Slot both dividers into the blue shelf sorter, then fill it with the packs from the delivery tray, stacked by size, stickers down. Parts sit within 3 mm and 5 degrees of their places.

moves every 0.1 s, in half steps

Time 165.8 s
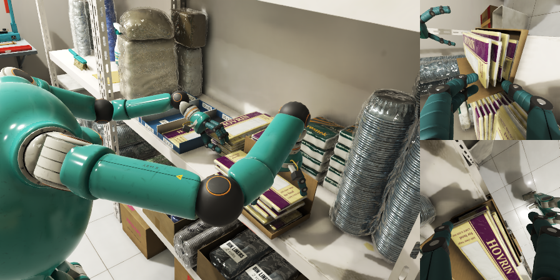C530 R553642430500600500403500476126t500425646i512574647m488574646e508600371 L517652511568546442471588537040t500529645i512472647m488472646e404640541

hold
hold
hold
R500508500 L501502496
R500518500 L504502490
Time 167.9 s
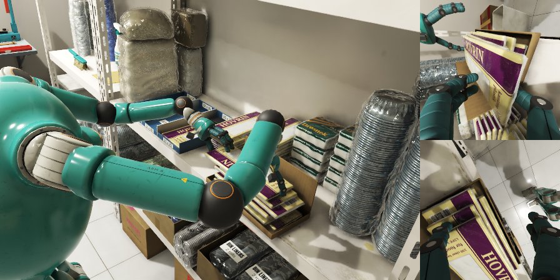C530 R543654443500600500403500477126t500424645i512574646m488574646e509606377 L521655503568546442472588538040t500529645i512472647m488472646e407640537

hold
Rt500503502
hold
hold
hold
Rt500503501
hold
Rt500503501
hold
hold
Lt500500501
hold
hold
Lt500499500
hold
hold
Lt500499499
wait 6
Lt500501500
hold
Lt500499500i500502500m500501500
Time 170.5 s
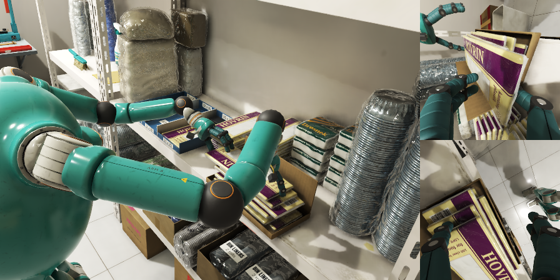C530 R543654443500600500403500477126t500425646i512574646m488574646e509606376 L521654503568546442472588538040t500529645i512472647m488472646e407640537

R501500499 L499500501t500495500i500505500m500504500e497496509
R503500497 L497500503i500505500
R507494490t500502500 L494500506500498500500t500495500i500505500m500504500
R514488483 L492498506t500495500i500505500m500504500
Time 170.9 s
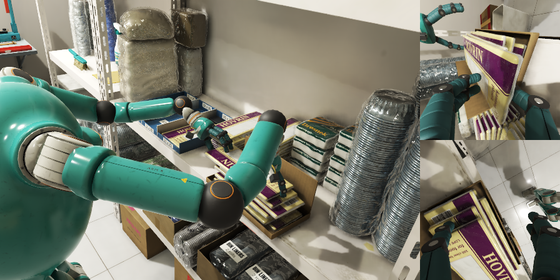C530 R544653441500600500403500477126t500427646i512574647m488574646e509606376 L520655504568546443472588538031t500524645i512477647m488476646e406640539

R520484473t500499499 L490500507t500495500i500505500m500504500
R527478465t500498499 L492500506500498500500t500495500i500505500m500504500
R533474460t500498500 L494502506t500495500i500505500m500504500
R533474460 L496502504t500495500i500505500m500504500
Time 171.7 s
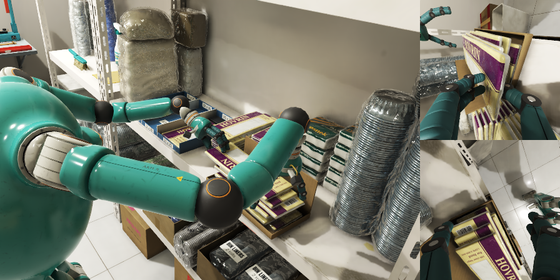C530 R553645429500600500403500477126t500425646i512574646m488574646e508601371 L518655506569546443472588537014t500516646i512484648m488485646e404641540

L499500501t500498499i500503498m500504500
Lm500504500
Li500504498m500505500
Li500503499m500505500
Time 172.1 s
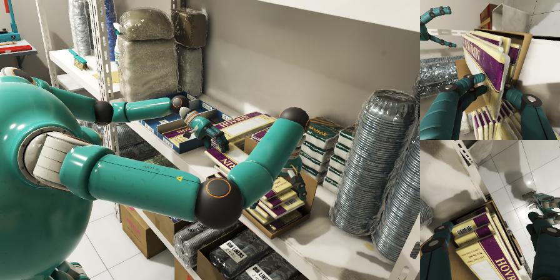C530 R553645429500600500403500477126t500425646i512574646m488574646e508601371 L518655506569546444472588537013t500517646i512484647m488488647e404641540

Li500502499m500505500
Lm500506500
Lm500507499
Li500501500m500507499
Lm500503499
Lt500492497i500504499m500506497
Lt500488496i500507498m500509496
L500498500501500501500t500488495i500507497
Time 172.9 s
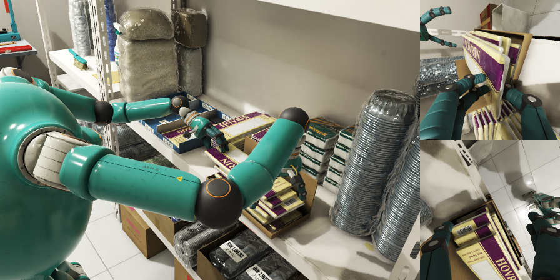C530 R553645429500600500403500477126t500425646i512574646m488574646e508601371 L518655506569546443472588537011t500516646i512485647m488492647e404641540

L500492500t500489496
L500482500503500503500t500490496i500506498m500508497
L501470499504500504500t500491497
L503456497507500504500
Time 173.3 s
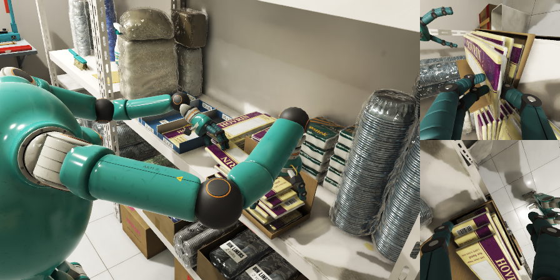C530 R553645429500600500403500477126t500425646i512574646m488574646e508601371 L518651505568548444470587539010t500515646i512485647m488492647e405638541

L503442497507500504500m500507497
L503428494507500507500t500492497
L503414494507500507500
L504400496510500507500
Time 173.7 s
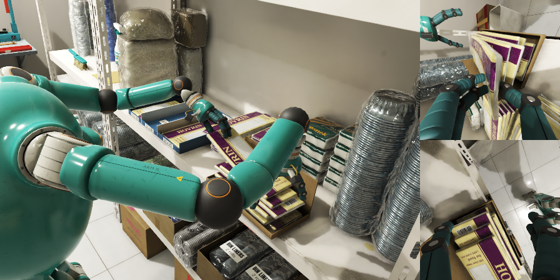C530 R553645429500600500403500477126t500425646i512574647m488574646e508601371 L519637505566554447467584544008t500514646i512485647m488492647e409628544

L503392497510500507500
L501384496507500507500
R500500500 L496384493507498507500
L490388490509496505500
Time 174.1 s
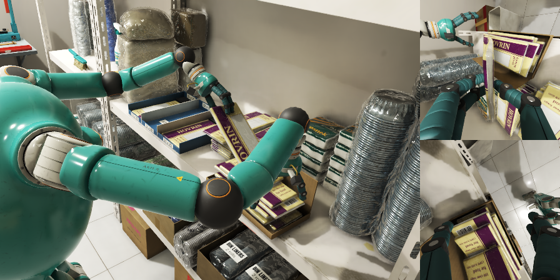C530 R553645429500600500403500477126t500425646i512574647m488574646e508601371 L519613504563560451463579549007t500514645i512487646m488493647e416611544

L480396486507492504500
L468408484504488504500e499434510
L454422484503482503500
L442436489503478503500
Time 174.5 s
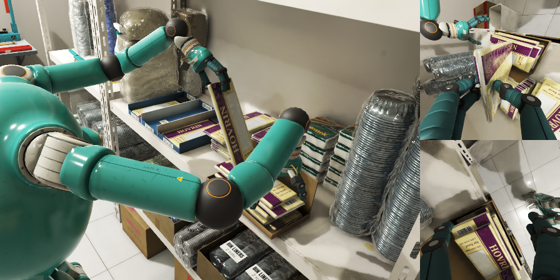C530 R553645429500600500403500477126t500425646i512574646m488574646e508601371 L512593501566564460456575549007t500513645i512485647m488492647e416597546

L431452498501472501500
L421464508500466500500
L413478519499462499500
L407488531499458499500
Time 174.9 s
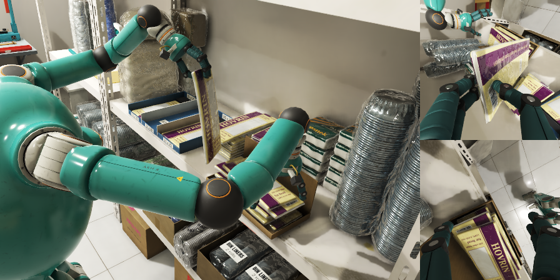C530 R553645429500600500403500477126t500425646i512574646m488574646e508601371 L496585503573564478445575537008t500512644i512484648m488491648e407592554

L406496546499454499500
L410498563497452497500
L414500576497452497500
L420502584497452497500
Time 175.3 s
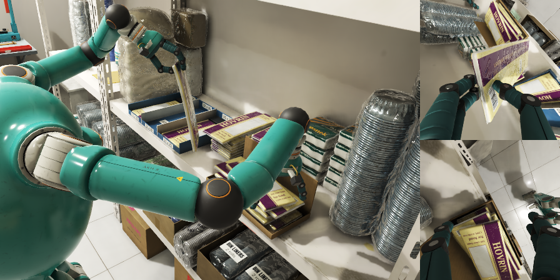C530 R553645429500600500403500477126t500425646i512574646m488574646e508601371 L476584516578562504438577515008t500512644i512484648m488491648e393590562

L427502588498454496500
L435504592500454497500
L449506598500456497500
L464508599501460496500
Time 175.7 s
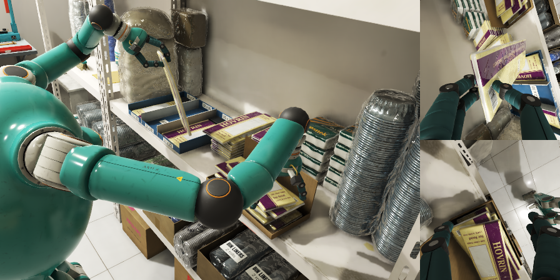C530 R553645429500600500403500477126t500425646i512574646m488574646e508601371 L462585536574560529439579494008t500512644i512484648m488491648e378589568

L480510602501462496500
L490512606500464497500
L504514609501468499500
L516514609503472497500
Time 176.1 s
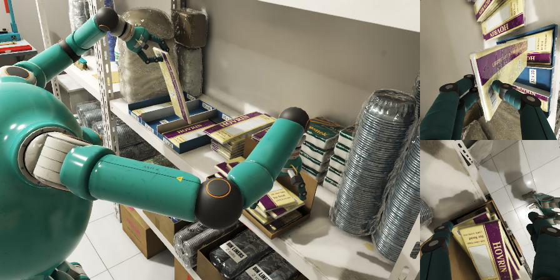C530 R553645429500600500403500477126t500425646i512574646m488574646e508601371 L460588560565559548444580478008t500512644i512484648m488491648e369592569

L528514610503474497500
L535516608503476497500
L538516602501478496500e517506497
L538514597501480496500
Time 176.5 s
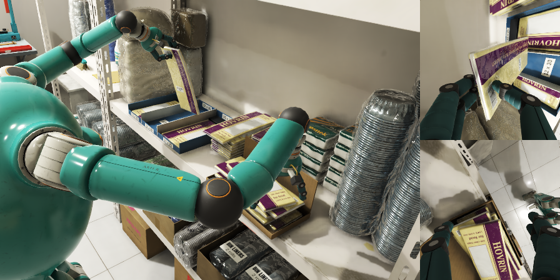C530 R553645429500600500403500477126t500425646i512574647m488574646e508601371 L466592583556558559450581469007t500512644i512484648m488491648e371594569

L535510585503484497500
L532512574501488499500
L527508562501492499500
L521504550501494499500
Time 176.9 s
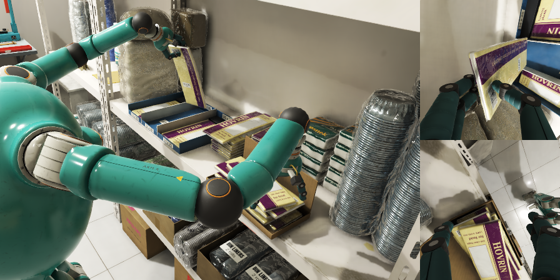C530 R553645429500600500403500477126t500425646i512574647m488574646e508601371 L472594600550557565454581465007t500512644i512484648m488491648e377595568

L515502536
L511500524503498497500
L507500515
L504500507
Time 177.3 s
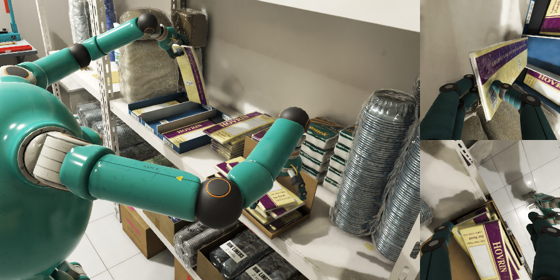C530 R553645429500600500403500477126t500425646i512574646m488574646e508601371 L475595607550556566455582465007t500512644i512484648m488491648e379595567

hold
L500500500
hold
hold
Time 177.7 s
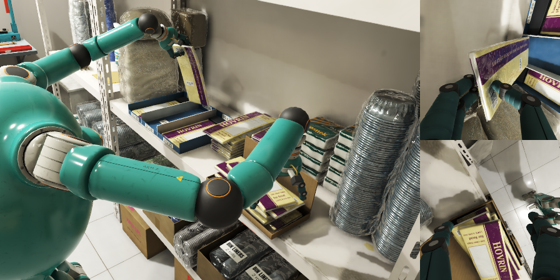C530 R553645429500600500403500477126t500425646i512574646m488574646e508601371 L475595607550556566455582465007t500512644i512484648m488491648e379596567

hold
hold
hold
hold
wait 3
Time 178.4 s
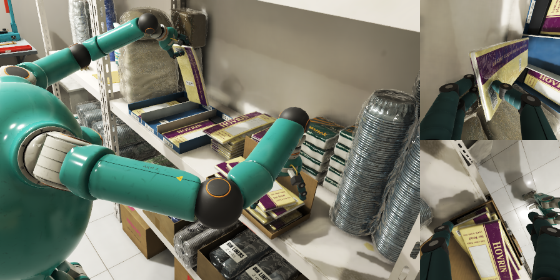C530 R553645429500600500403500477126t500425646i512574646m488574646e508601371 L475595607550556566455582465007t500512644i512484648m488491648e379596567

hold
hold
hold
hold
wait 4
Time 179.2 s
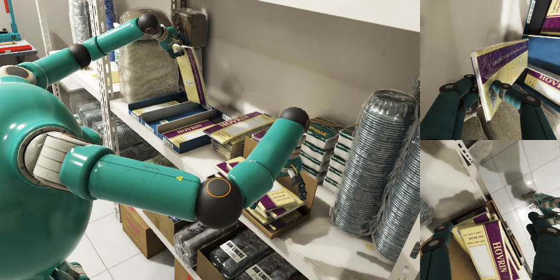C530 R553645429500600500403500477126t500425646i512574646m488574646e508601371 L475595607550556566455582465007t500512644i512484648m488491648e379596567

hold
hold
hold
hold
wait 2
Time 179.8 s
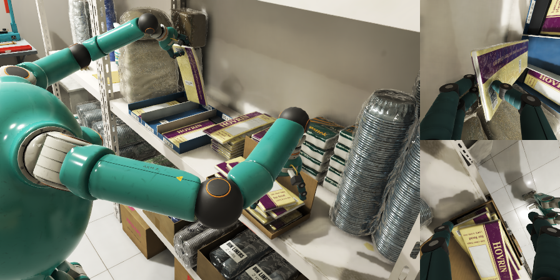C530 R553645429500600500403500477126t500425646i512574646m488574646e508601371 L475595607550556566455582465007t500512644i512484648m488491648e379596567

hold
hold
hold
hold
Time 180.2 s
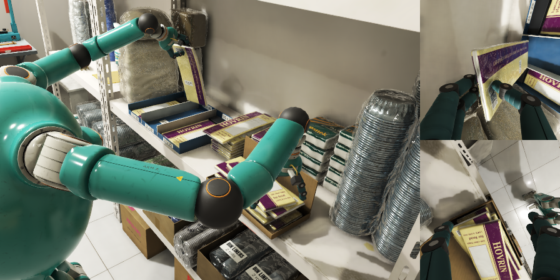C530 R553645429500600500403500477126t500425646i512574646m488574646e508601371 L475595607550556566455582465007t500512644i512484648m488491648e379596567

hold
hold
hold
hold
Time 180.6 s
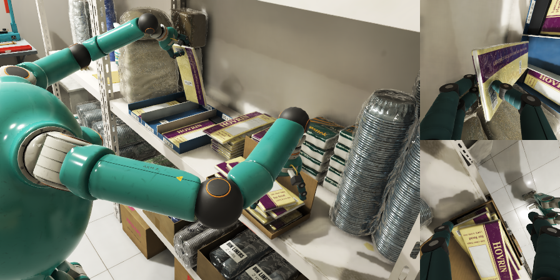C530 R553645429500600500403500477126t500425646i512574646m488574646e508601371 L475595607550556566455582465007t500512644i512484648m488491648e379596567

hold
hold
hold
hold
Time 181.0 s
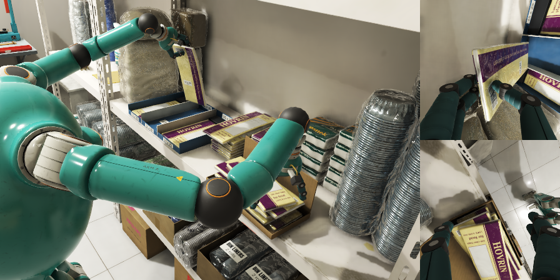C530 R553645429500600500403500477126t500425646i512574646m488574646e508601371 L475595607550556566455582465007t500512644i512484648m488491648e379596567

hold
hold
hold
hold
hold
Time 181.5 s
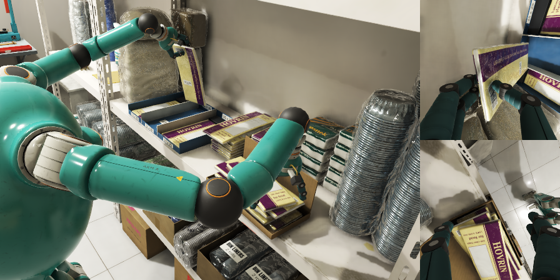C530 R553645429500600500403500477126t500425646i512574647m488574646e508601371 L475595607550556566455582465007t500512644i512484648m488491648e379596567

hold
hold
hold
hold
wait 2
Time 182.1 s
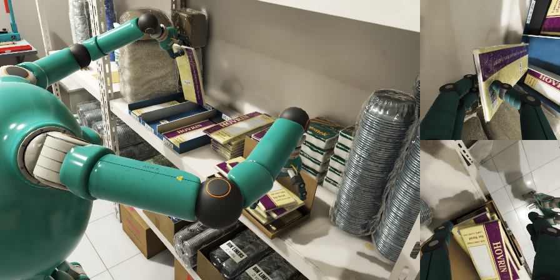C530 R553645429500600500403500477126t500425646i512574646m488574646e508601371 L475595607550556566455582465007t500512644i512484648m488491648e379596567

hold
hold
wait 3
L501498501500502500500
L506498503500504500500
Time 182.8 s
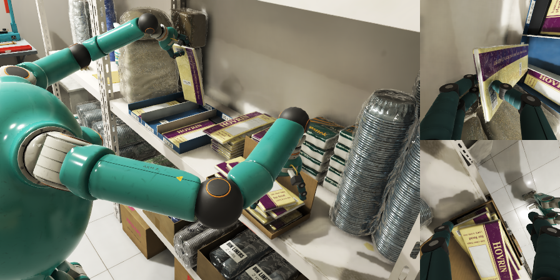C530 R553645429500600500403500477126t500425646i512574646m488574646e508601371 L475595607550556566455582465007t500512644i512484648m488491648e379596567

L509498505501508499500
L512498508501512499500
L516498512501516499500
L519498512500516500500
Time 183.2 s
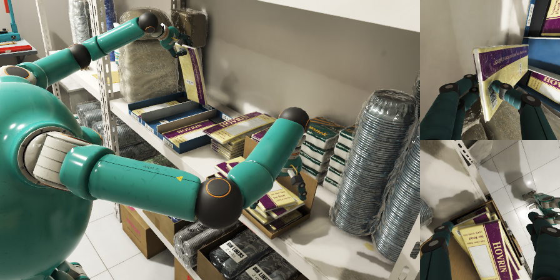C530 R553645429500600500403500477126t500425646i512574646m488574646e508601371 L478595609555556562452582469007t500512644i512484648m488491648e379596567

L519498512500518500500
L519498512501518499500
L513508512501514499500
L510518510501510499500
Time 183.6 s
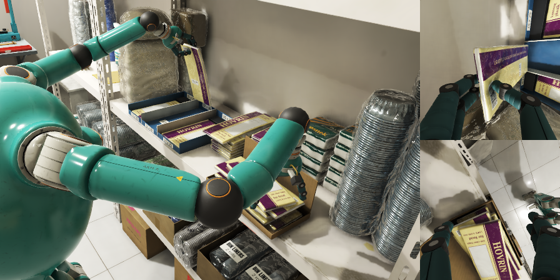C530 R553645429500600500403500477126t500425646i512574647m488574646e508601371 L482596612562556555449582475007t500512644i512484648m488491648e380596567

L507532507501508499500
L503544500
L491552492500502500500e478522506
L478552485499500501500
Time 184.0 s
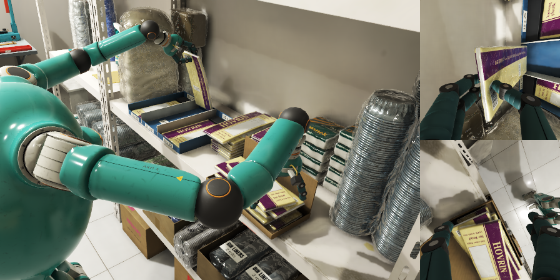C530 R553645429500600500403500477126t500425646i512574646m488574646e508601371 L483605612564556552448582477007t500512644i512484648m488491648e377601568

L462550473499500501500
L448550462497500503500
L439550456496500504500
L439558454493500504500
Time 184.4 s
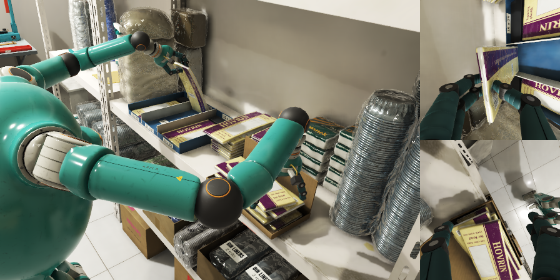C530 R553645429500600500403500477126t500425646i512574646m488574646e508601371 L472615604563558551446581475007t500512644i512484647m488492648e365606570

L442566456493500504500
L444574460493500507500
L448580465493500507500e442512497
L452582469494500506500
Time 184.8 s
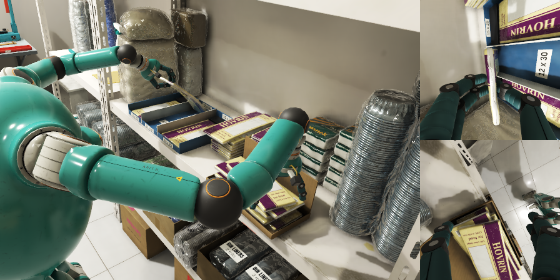C530 R553645429500600500403500477126t500425646i512574646m488574646e508601371 L460629595562562549444578472007t500514645i512486646m488493646e351609570

L458586471494500506500
L464580474494500506500
L470578480496500504500
L476574485496500504500
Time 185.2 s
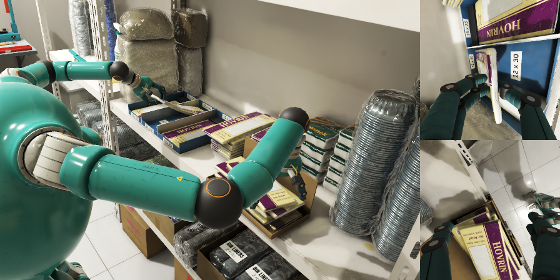C530 R553645429500600500403500477126t500425646i512574646m488574646e508601371 L452646589559565547441575470007t500515646i512487646m488494646e343614568

L483570489
L488562492497500503500
L491556495497500503500
L493548496497500503500
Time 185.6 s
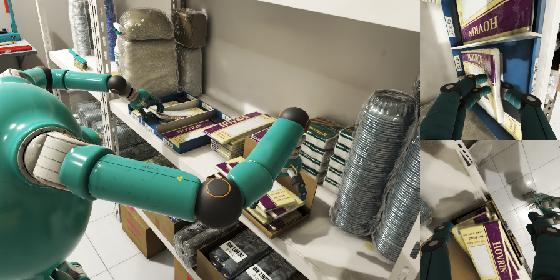C530 R553645429500600500403500477126t500425646i512574647m488574646e508601371 L449660587558568545439573468007t500516646i512488645m488495646e341620566

L494534497497500503500
L496524499497498503500
hold
L499504499
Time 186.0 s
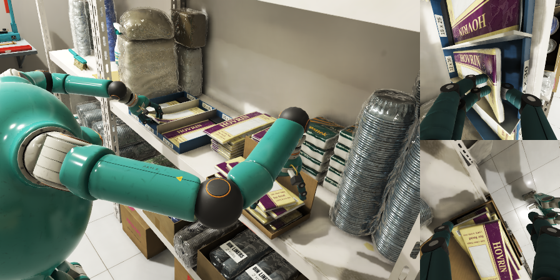C530 R553645429500600500403500477126t500425646i512574646m488574646e508601371 L448666587557569544439572467007t500516646i512488645m488495646e340622565

hold
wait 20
L503500500
L506500500
L507500498
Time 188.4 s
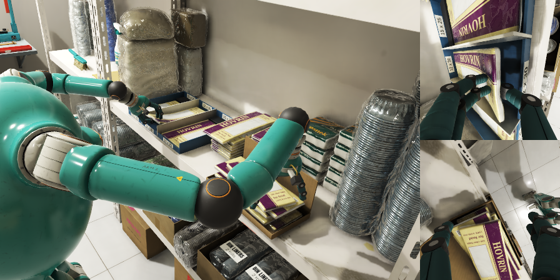C530 R553645429500600500403500477126t500425646i512574646m488574646e508601371 L448666586557569544439572467008t500516646i512488645m488495646e341622565

L507500498
Lt500495497i500499500m500499499
Lt500502499i500494501m500490501
Lt500506499i500491501m500484501
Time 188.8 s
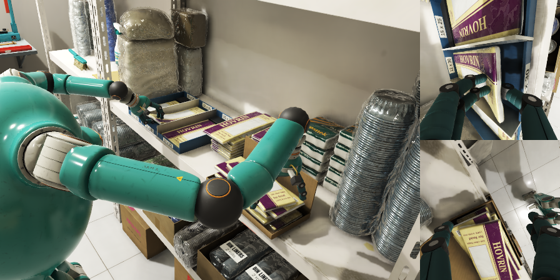C530 R553645429500600500403500477126t500425646i512574646m488574646e508601371 L449666586557569545439572467010t500517646i512486646m488492646e342623565

Lt500507500i500491501m500485501
Lt500506500
Li500498500m500496500
hold
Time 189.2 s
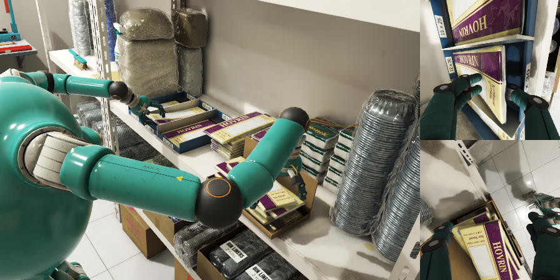C530 R553645429500600500403500477126t500425646i512574646m488574646e508601371 L449666586557569545439572467030t500525646i512478647m488478647e342623565

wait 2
L500496500
Lt500499499
L500494500t500498499
L500496500
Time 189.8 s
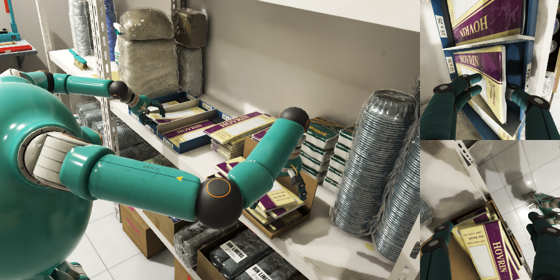C530 R553645429500600500403500477126t500425646i512574647m488574646e508601371 L449665586557569545439572467030t500525645i512478647m488478647e342623566

L500496500t500498500
L500496500t500498500
L491496492t500498500e490488502
L439496451t500498500e445472494
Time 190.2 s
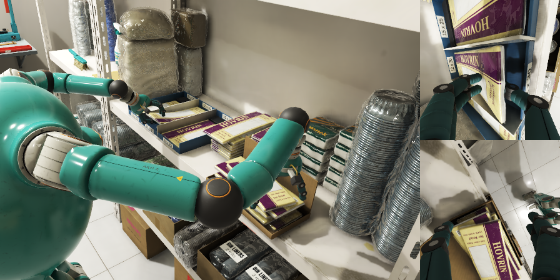C530 R553645429500600500403500477126t500425646i512574646m488574646e508601371 L449664586557569544439572467028t500523645i512478647m488478647e341622566

L393496415t500503500i500495500m500495500e408456487
L420488424499500504500t500506500i500494500m500494500
L479480455497498511500
L525466468498498517500
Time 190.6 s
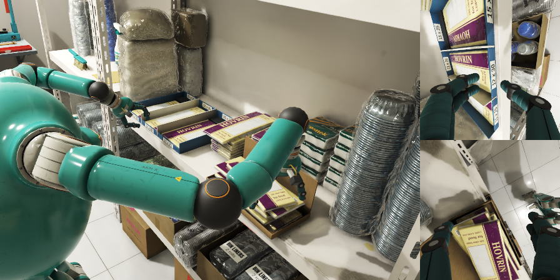C530 R552645429500600500403500477126t500425646i512574646m488574646e508601371 L434661572554571545437569466038t500528645i512473647m488473647e331615565

L540460458496500521500
L549458439496510524500
L560460425498520523500
L567474418499530516500
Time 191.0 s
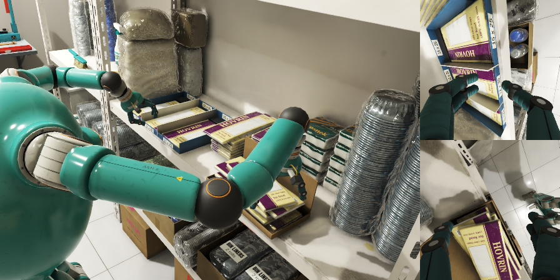C530 R553645429500600500403500477126t500425646i512574647m488574646e508601371 L445653559545580540424558470040t500529645i512472647m488472647e352618568

L571488413499538510500
L573496412500544506500
L574498410499548504500
L574500407499548504500e576502484
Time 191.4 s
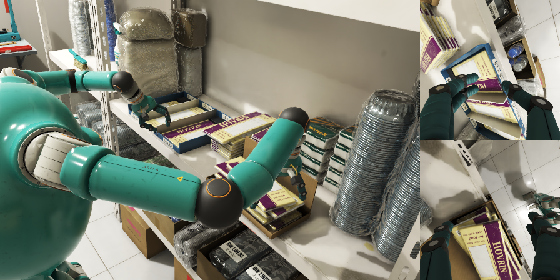C530 R553645429500600500403500477126t500425646i512574647m488574646e508601371 L460652540550583525415553495040t500529645i512472647m488472647e371621566

L574500410499548501500e576500481
L578500417497548497500
L579504426491550492500
L583498441487552482500
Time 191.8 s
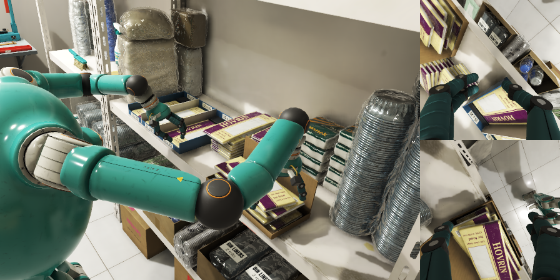C530 R553645429500600500403500477126t500425646i512574646m488574646e508601371 L477652522556583503419554524040t500529645i512472647m488472647e386622562

L587502455481554474500
L590506469475554465500
L593508481469552460500e508538480
L593510489471544461500e525536471
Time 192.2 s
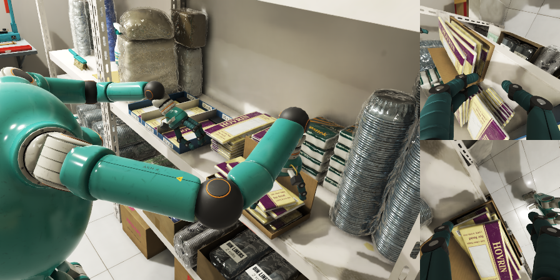C530 R553645429500600500403500477126t500425646i512574647m488574646e508601371 L497653513566566465447574540040t500529645i512472647m488472647e389629558

L590510495475536465500
L578514497482526475500
L561512497491518483500
L541508497495510490500
